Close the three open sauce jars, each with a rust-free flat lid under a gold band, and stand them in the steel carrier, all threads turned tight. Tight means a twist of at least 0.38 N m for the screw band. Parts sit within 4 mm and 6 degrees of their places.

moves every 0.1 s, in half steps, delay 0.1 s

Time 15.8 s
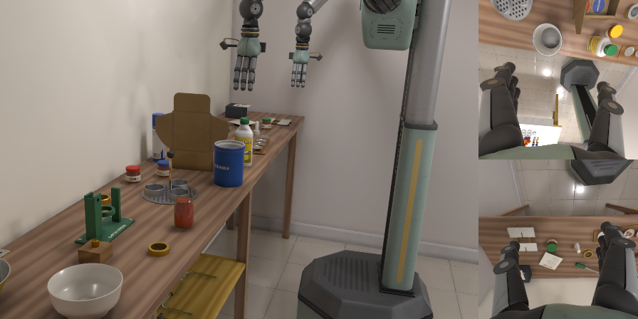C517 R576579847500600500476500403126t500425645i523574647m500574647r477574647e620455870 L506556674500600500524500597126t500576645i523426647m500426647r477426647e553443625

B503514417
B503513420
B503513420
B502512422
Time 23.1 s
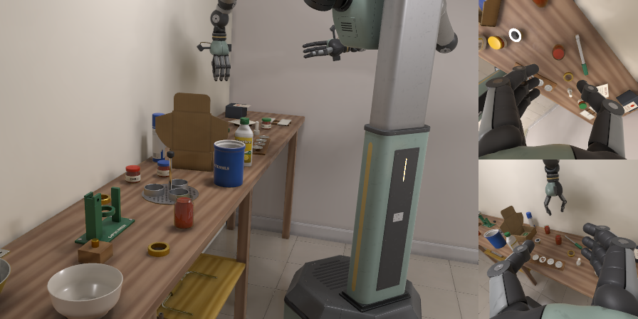C517 R577543815404521483482500598079t500451645i523547647m500547647r477547647e722525814 L480569794501600501465499594061t500540645i523461647m500461647r477461647e494449734

L535490454528500472500
R501498496500502500500 L543492445534500468500
R501498496 L548492441536500465500e470560344
R501498498500500500500 L551490441539500462500
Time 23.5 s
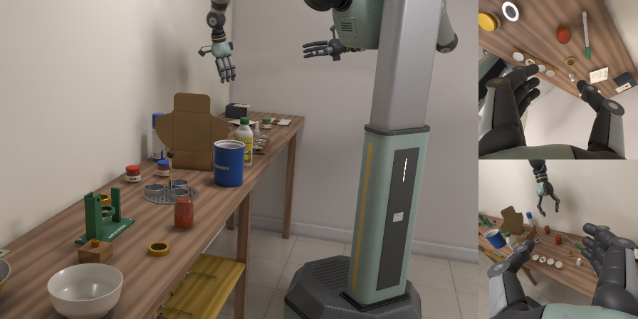C517 R577543815404521483483500599079t500451645i523547647m500547647r477547647e723525814 L487567785520596521463488592061t500540645i523461647m500461647r477461647e487453709

L551490444539500462500
L546494453534500468500
L539496462526500475500
L537496468523502475500e540644414
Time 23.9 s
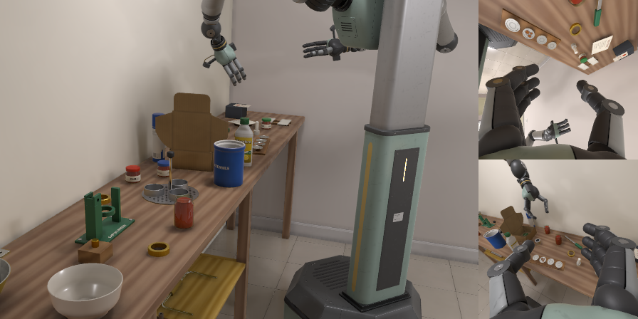C517 R577543815404521483483500599079t500451645i523547647m500547647r477547647e722525814 L497565774543578545458473586061t500540645i523461647m500461647r477461647e486474675

L537494468522502476500e546628434
L529496464518500481500
L513498485506500492500
L493502512491500508500
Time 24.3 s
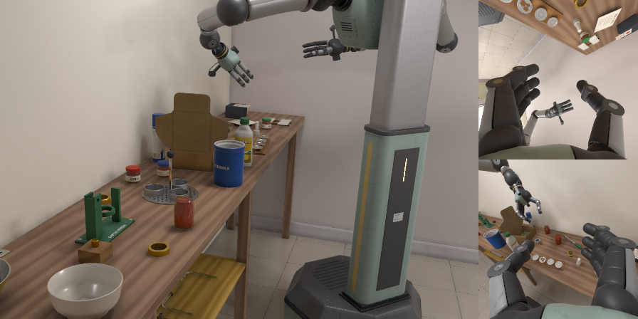C517 R577543815404521483483500599079t500451645i523547647m500547647r477547647e722525814 L505564767555561557453466582061t500540645i523461647m500461647r477461647e496502659

L479500529483500517500
L474500528480500518500
L475500524480498518500e461352576
L478500521482498519500e476374583
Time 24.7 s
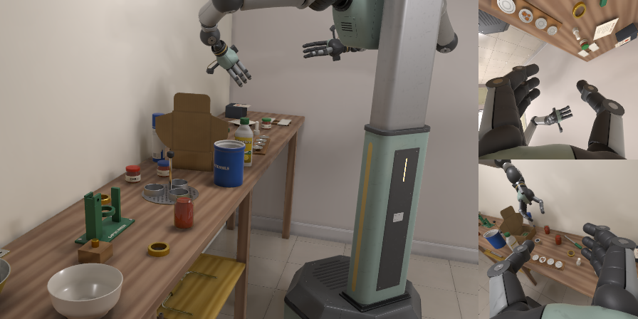C517 R577543815404521483483500599079t500451645i523547647m500547647r477547647e722525814 L501565772549571550456471585061t500540645i523461647m500461647r477461647e489486667

L477502528479500522500
L463502542470500530500
L455506551464500535500
L453508560461500538500
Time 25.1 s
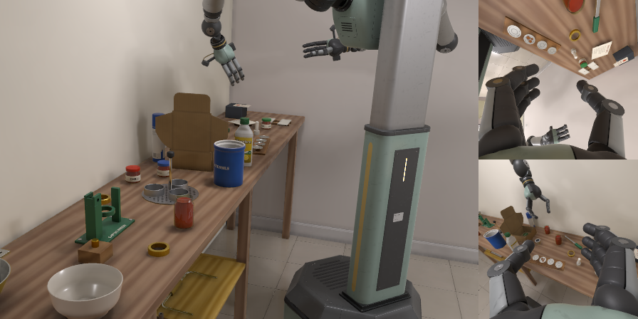C517 R577543815404521483483500599079t500451645i523547647m500547647r477547647e722525814 L493566778535586536460479589061t500540645i523461647m500461647r477461647e485461690

L456506557462500536500e529454661
L461504551467500535500e536478643
L468502539473500527500e536492617
L477500525482500519500e527502584
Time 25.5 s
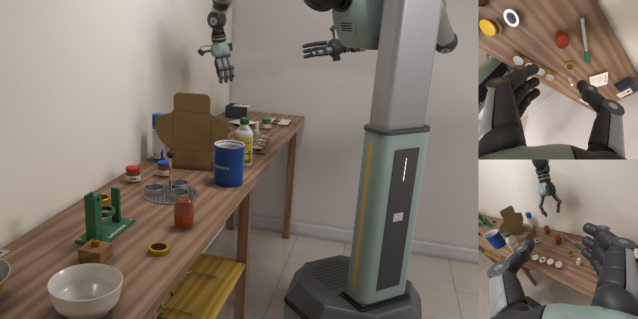C517 R577543815404521483483500599079t500451645i523547647m500547647r477547647e722525814 L483569791510599510464495593061t500540645i523461647m500461647r477461647e490450724

L487500513490500512500e516506550
Le507506523
hold
L500498497
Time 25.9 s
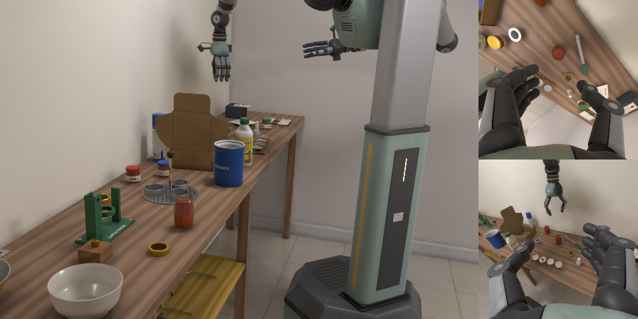C517 R578543815404521483483500599079t500451645i523547647m500547647r477547647e723525814 L479569795500600500464500593061t500540645i523461647m500461647r477461647e494450735

hold
hold
L498492496500502500500
L492484488502502501500
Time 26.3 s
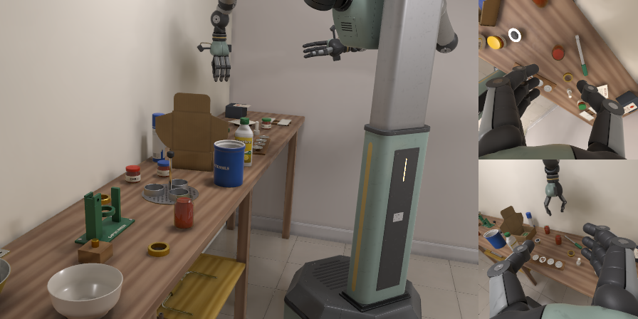C517 R578543815404521483483500599079t500451645i523547647m500547647r477547647e723525814 L479569794500600500464500593061t500540645i523461647m500461647r477461647e494450735

L487474481502504504500
L482464475503506505500e494486467
L477454471506508505500e491484451
L476450463506510505500e491482441
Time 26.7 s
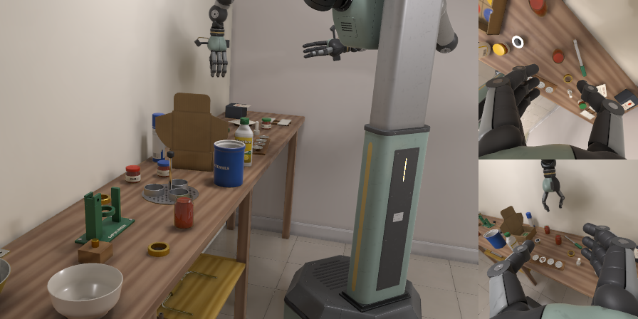C517 R578543815404521483483500599079t500451645i523547647m500547647r477547647e723525814 L475563791497600502468497595061t500540645i523461647m500461647r477461647e493447729

L479446457506512505500e492480434
L483446455508512506500e494484428
L487446453508514506500e495490421
L494448454508518506500e495498418
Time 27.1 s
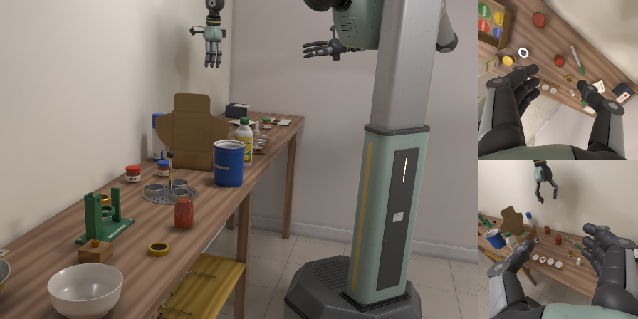C517 R577543815404521483483500599079t500451645i523547647m500547647r477547647e723525814 L471552782494599509477490597061t500540645i523461647m500461647r477461647e491443713

L503452456509522505500e496504417
L512456460511524506500e499512416
L518460466511526506500e499522419
L526464472511528506500e500530428
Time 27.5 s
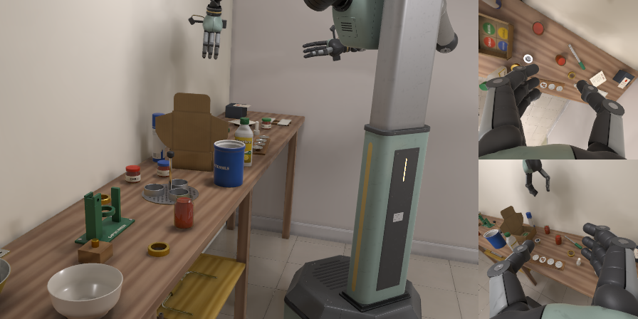C517 R577543815404521483483500599079t500451645i523547647m500547647r477547647e722525814 L471541773491598518494481598061t500540645i523461647m500461647r477461647e490444693

L531470478511528509500e499536438
L533474485511528509500e499540445
L535476492512530507500e500542456
L535478498511530509500e499542463
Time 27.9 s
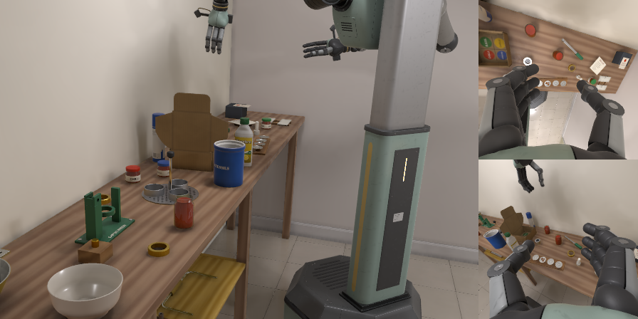C517 R577543815404521483483500599079t500451645i523547647m500547647r477547647e722525814 L477535769491595528517473595061t500540645i523461647m500461647r477461647e490453677

L534480499510526510500
L533482501509524508500
L529486503508522506500
L523488503505518507500
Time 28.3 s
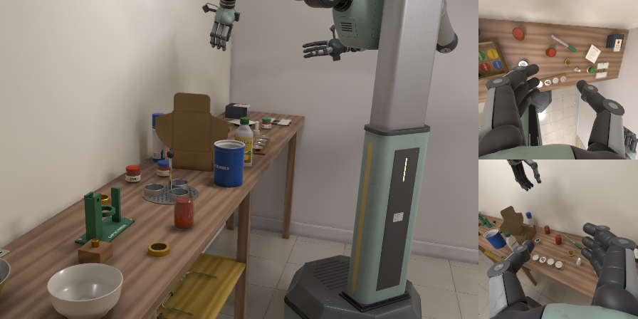C517 R577543815404521483483500599079t500451645i523547647m500547647r477547647e722525814 L484531770491592538537468587061t500540645i523461647m500461647r477461647e490463669

L519490502505512507500
L513492500505508504500
hold
hold
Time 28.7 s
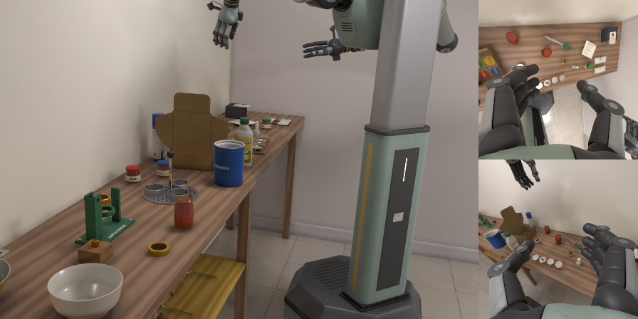C517 R577543815404521483483500599079t500451645i523547647m500547647r477547647e722525814 L487530770491591542546467582061t500540645i523461647m500461647r477461647e490468668

hold
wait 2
L503500497
L501502498500498497500
L500506497501496496500
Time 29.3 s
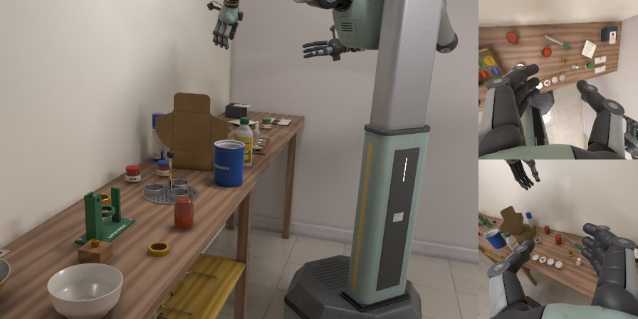C517 R577543815404521483483500599079t500451645i523547647m500547647r477547647e722525814 L487530770491591541546467582061t500540645i523461647m500461647r477461647e490469668

L498508496501492493500
L497512495502490491500e501508496
L497518495500490490500e500508497
L498520496500488487500e497518497
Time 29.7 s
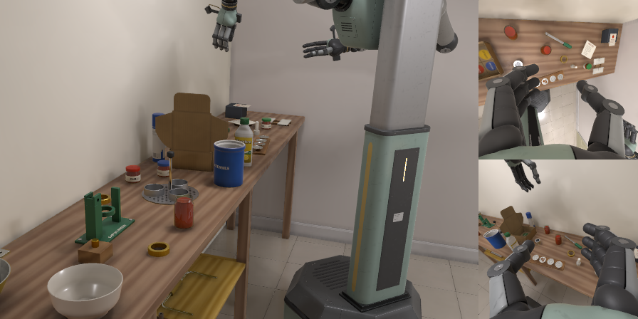C517 R577543815404521483483500599079t500451645i523547647m500547647r477547647e722525814 L486533770494591542538464585061t500540645i523461647m500461647r477461647e489471667

L501526498501486483500e497524500
L502530501501486483500e496528502
L504534501501484483500e495534506
L509536505501484480500
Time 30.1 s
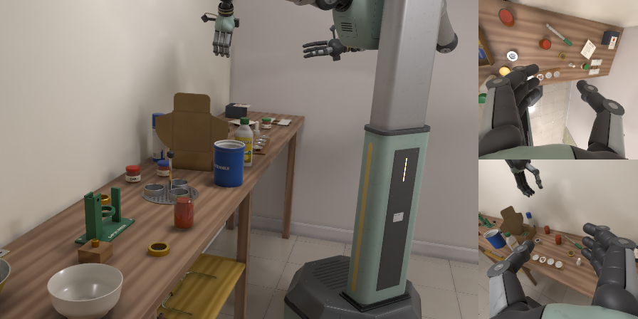C517 R577543815404521483483500599079t500451645i523547647m500547647r477547647e722525814 L486540771502591542522459588061t500540645i523461647m500461647r477461647e489478668

L512538510501486477500e493544512
Re500498500 L515544513499486476500e492546519
L519544518498486477500e490542525
L525544523495488478500e489544535
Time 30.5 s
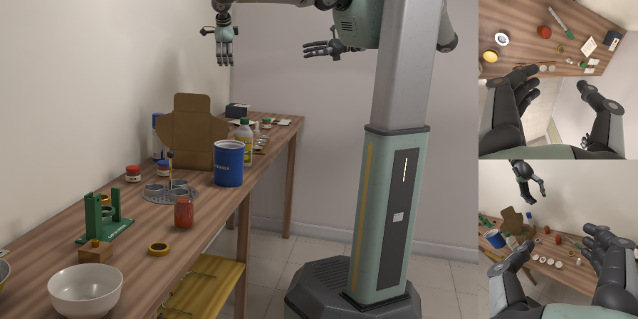C517 R577543815404521483483500599079t500451645i523547647m500547647r477547647e722525814 L489548774513590542507457590061t500540645i523461647m500461647r477461647e488484670

L530542527495488478500e490540538
L533544529492490478500e490536544
L536544532491492480500e489532551
L536542535490492484500e490524554
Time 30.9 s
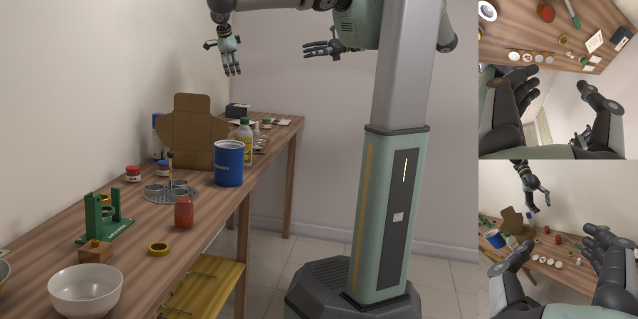C517 R577543815404521483483500599079t500451645i523547647m500547647r477547647e722525814 L495558780525589539492462592061t500540645i523461647m500461647r477461647e486492677

L536540532489492486500e490518556
L533536532487494487500e491510562
L530532530486496491500e491502565
L524530527484496495500e492494566
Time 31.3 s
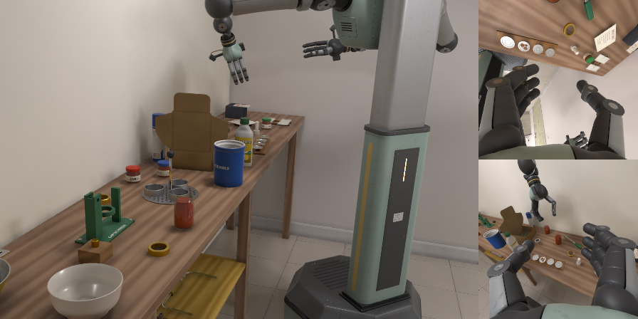C517 R577543815404521483483500599079t500451645i523547647m500547647r477547647e722525814 L502567788533589532484472595061t500540645i523461647m500461647r477461647e483496690

L517528524483496499500e494488567
L509522520483496502500e497484564
L502518517483496505500e499480561
L493516512484494507500e500472557
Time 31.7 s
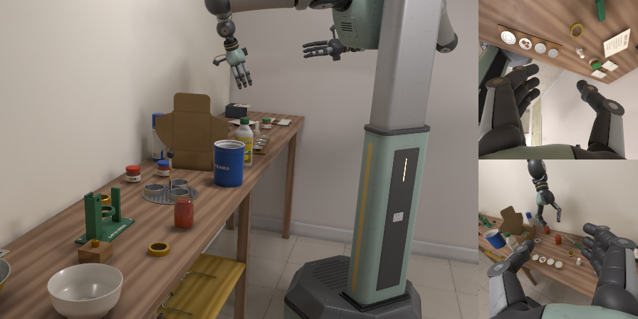C517 R577543815404521483483500599079t500451645i523547647m500547647r477547647e722525814 L505573793533592521481485597061t500540645i523461647m500461647r477461647e482494703

L482510509484494510500e501466555
L474504507484494513500e505462551
L469500506487492515500e503460547
Re499502502 L463496504487492515500e507460542
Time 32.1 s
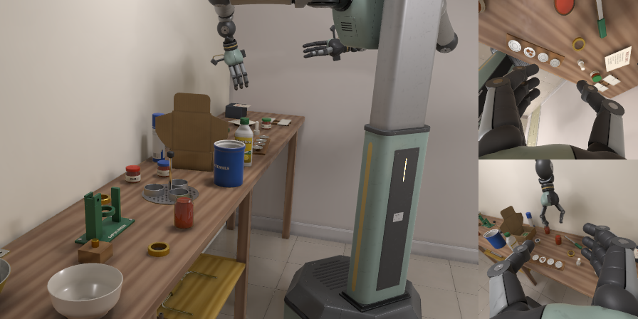C517 R577543815404521483483500599079t500451645i523547647m500547647r477547647e723525814 L499576795523597511476495597061t500540645i523461647m500461647r477461647e483484717

L459490500487492515500e508462540
L457486499490492515500e507462532
L456484497492492516500e508462528
L458484497493492515500e508466525
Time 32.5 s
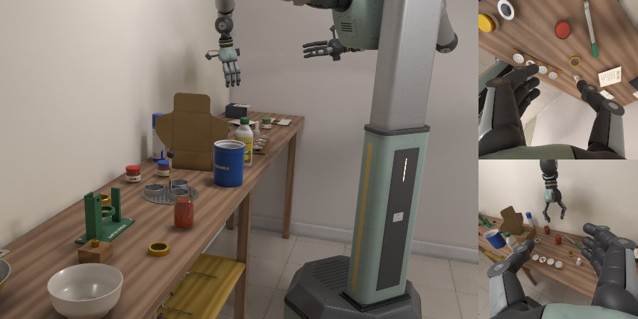C517 R577543815404521483483500599079t500451645i523547647m500547647r477547647e723525814 L490574795513599505471499596061t500540645i523461647m500461647r477461647e484478722

L461484497494492513500e508472519
L467484496496494512500e507474516
L473484496497496510500e507480516
L480486496496496507500e505484512
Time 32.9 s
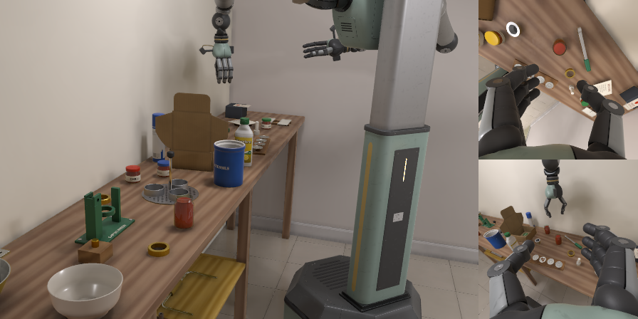C517 R577543815404521483483500599079t500451645i523547647m500547647r477547647e723525814 L481570795502600501466500594061t500540645i523461647m500461647r477461647e486470726

L487492497e505488512
L496494499500498503500e504496511
hold
hold
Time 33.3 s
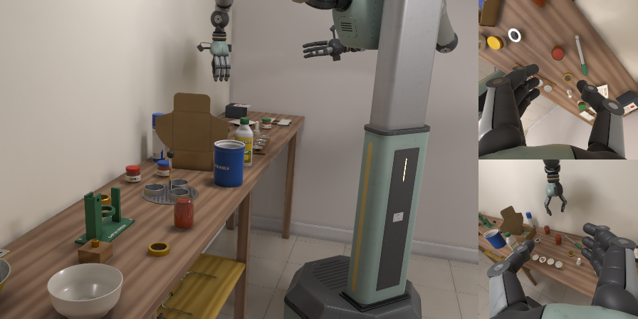C517 R577543815404521483483500599079t500451645i523547647m500547647r477547647e723525814 L479569795500600500464500593061t500540645i523461647m500461647r477461647e486468727

hold
R501500498 L501502498
R501508498e497508503 L501508498e501512506
R503522497e497522503 L501520498e502524504
R501532498e497536503 L501532496e502536504
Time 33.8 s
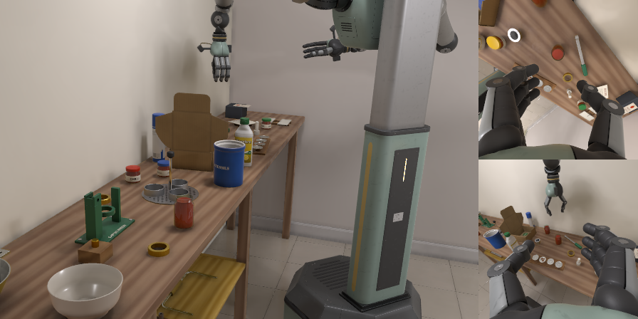C517 R577544815404521483483500599079t500451645i523547647m500547647r477547647e722525814 L479570795500600500464500593061t500540645i523461647m500461647r477461647e486469727

R501540498e497544500 L501540498e501544506
R501550498e496546499 L501548498e501548508
R501548498e497544500 L501548498e501546508
R501542498e497544500 L501542498e502542507
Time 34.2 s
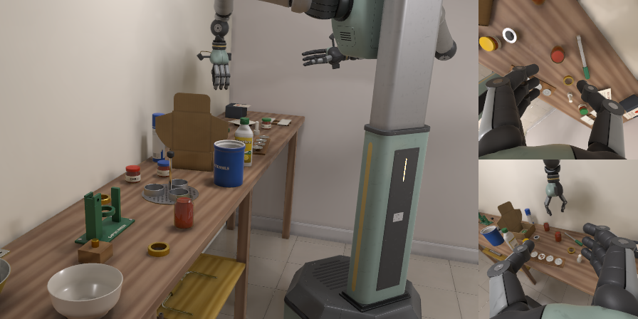C517 R577554815404521483483500599079t500451645i523547647m500547647r477547647e722534814 L479580795500600500464500593061t500540645i523461647m500461647r477461647e486478727

R503540497e497542500 L501538498e501542506
R503536497e499540502 L503534497e502540504
R501540498e499542502 L503540497e501542506
R501538498e496542502 L501538498e502542507
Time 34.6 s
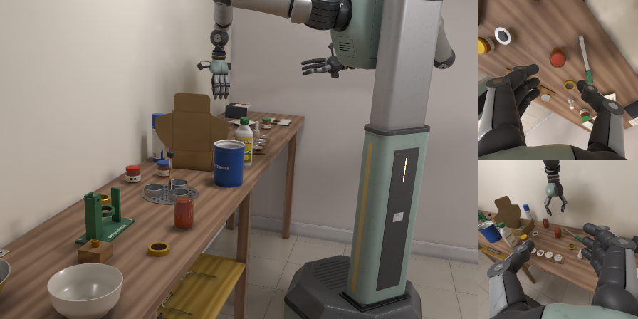C517 R577563815404521483483500599079t500451645i523547647m500547647r477547647e723543814 L479589795500600500464500593061t500540645i523461647m500461647r477461647e486487727

R501538498e499542502 L501538498e502542507
R501540498e497544500 L501540498e501544506
R501540498e497542500 L501538498e501542506
R501536498e497538503 L501534498e501538506
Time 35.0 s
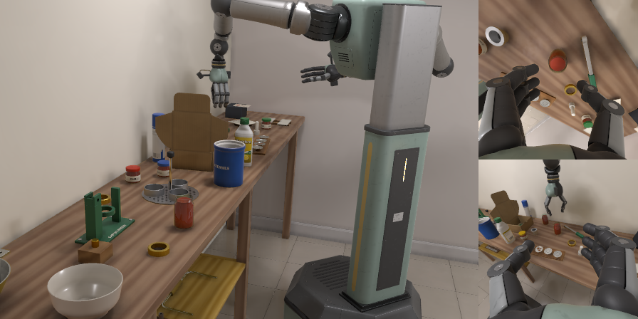C517 R577573815404521483483500599079t500451645i523547647m500547647r477547647e722555814 L479600795500600500464500593061t500540645i523461647m500461647r477461647e486499727

R501534498e497538503 L501534498e501538506
R501536498e499540502 L501536498e501540506
R501538498e497542500 L501538498e501540506
R501534498e499540502 L501532498e502538504
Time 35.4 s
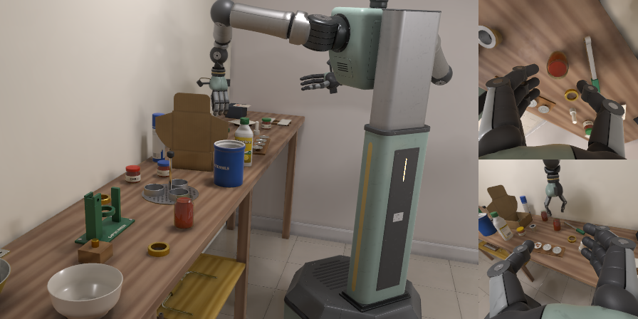C517 R577581815404521483483500599079t500451645i523547647m500547647r477547647e722561814 L479607795500600500464500593061t500540645i523461647m500461647r477461647e486505727

R501522498e499532504 L501520498e502532504
R503510500e499518504 L503510497
hold
R503498497 L501498498
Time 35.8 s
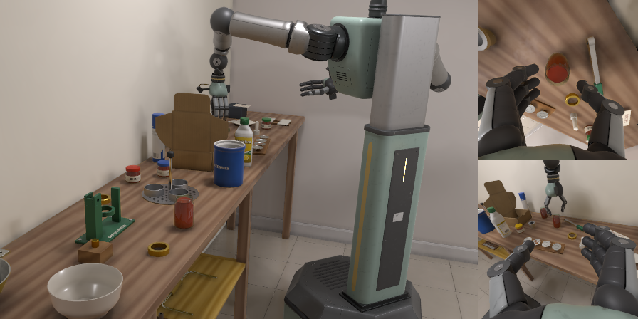C517 R577586815404521483483500599079t500451645i523547647m500547647r477547647e723567814 L479612795500600500464500593061t500540645i523461647m500461647r477461647e486511726

hold
hold
L501506498
L503512497
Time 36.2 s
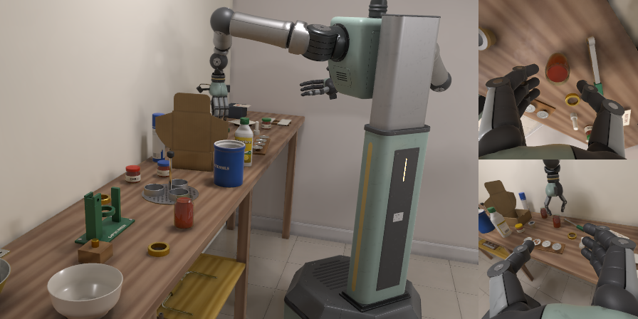C517 R578586815404521483483500599079t500451645i523547647m500547647r477547647e723567814 L479612795500600500464500593061t500540645i523461647m500461647r477461647e486511727

L501518496
L501522496
L501522496
L503520497
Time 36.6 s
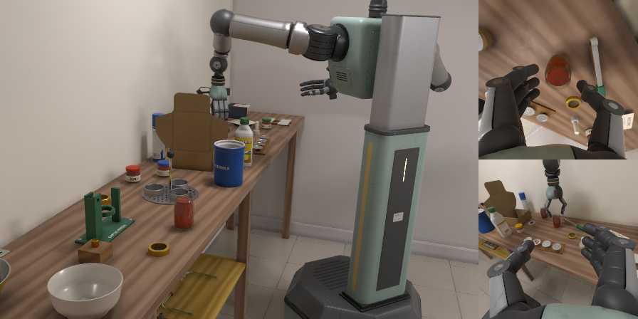C517 R578586815404521483483500599079t500451645i523547647m500547647r477547647e723567814 L479617794500600500464500593061t500540645i523461647m500461647r477461647e486514727

L501514498
L501508498
hold
L501500498
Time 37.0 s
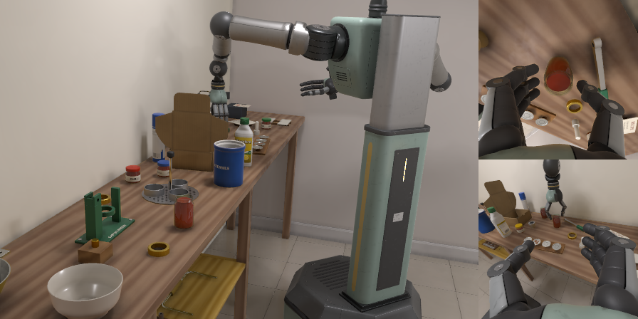C517 R578586815404521483483500599079t500451645i523547647m500547647r477547647e723567814 L479620794500600500464500593061t500540645i523461647m500461647r477461647e486515727

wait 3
Lt500497500i500504500m500504500r500504500
Lt500493500i500507500m500507500r500507500
Lt500490500i500510500m500510500r500510500
Lt500488500i500511500m500511500r500511500
Lt500488500i500512500m500512500r500512500
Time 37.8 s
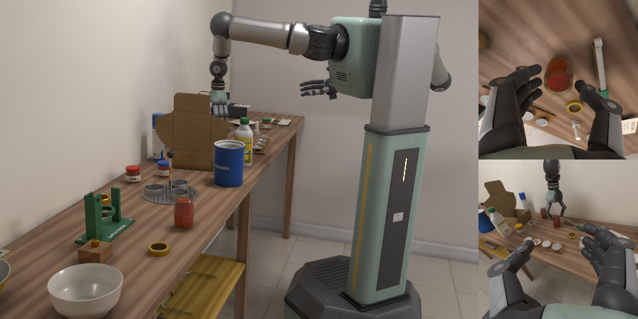C517 R578586815404521483483500599079t500451645i523547647m500547647r477547647e723567814 L479620794500600500464500593050t500535645i523467647m500467647r477467647e486515728

Lt500494500i500512500m500508500r500512500
Lt500489497i500503499m500506498r500503499
Lt500478492i500506497m500513496r500506497
Lt500469486i500509495m500518494r500509495
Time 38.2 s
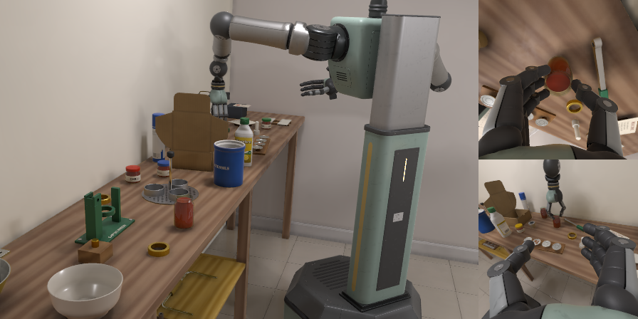C517 R578586815404521483483500599079t500451645i523547647m500547647r477547647e723567814 L479620794500600500464500593041t500530646i523479647m500471648r477479647e486515728

Li500510496m500521493
L501494498t500470487i500513496m500526492r500513496
L501486498t500472488m500527492
L503466500
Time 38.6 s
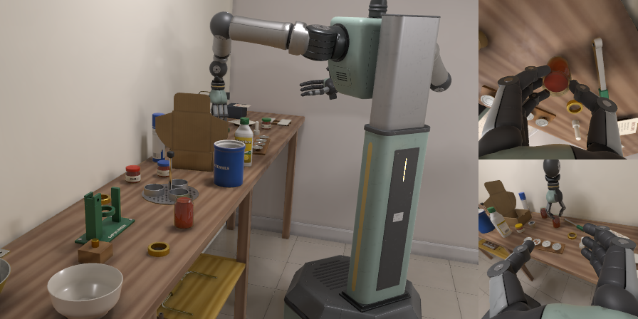C517 R577586815404521483483500599079t500451645i523547647m500547647r477547647e723567814 L479620794500600500464500593038t500525644i523479645m500469647r477480645e486515727

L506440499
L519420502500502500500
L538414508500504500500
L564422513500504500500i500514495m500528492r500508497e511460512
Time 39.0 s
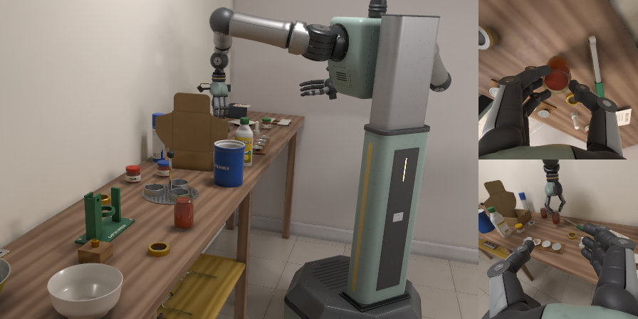C517 R577586815404521483483500599079t500451645i523547647m500547647r477547647e723567814 L482607794500600500465500594038t500525644i523479646m500469647r477483645e486508725

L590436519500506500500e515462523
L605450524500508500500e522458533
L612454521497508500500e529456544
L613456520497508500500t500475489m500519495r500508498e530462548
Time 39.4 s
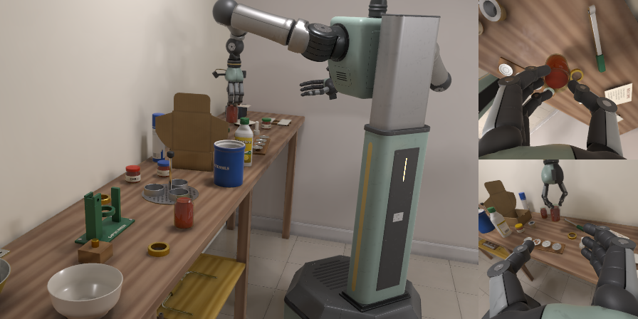C517 R577586815404521483483500599079t500451645i523547647m500547647r477547647e723567814 L498595799500600501469499595027t500520642i523483645m500475646r477486644e489501728

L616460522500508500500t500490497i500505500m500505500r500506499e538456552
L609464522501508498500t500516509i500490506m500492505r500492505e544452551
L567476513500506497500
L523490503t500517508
